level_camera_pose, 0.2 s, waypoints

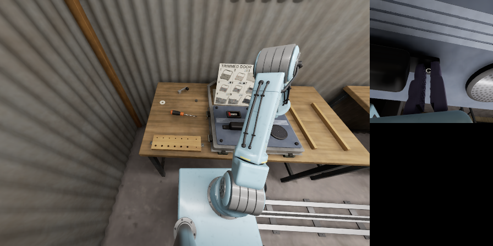R 460 647 424, 0 100 0, 93 0 37, 8. Base. Head 0 55. Camera 741, 0 82 57, 100 0 0
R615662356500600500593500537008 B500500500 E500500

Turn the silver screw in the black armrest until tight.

R615662355500600500599500487000
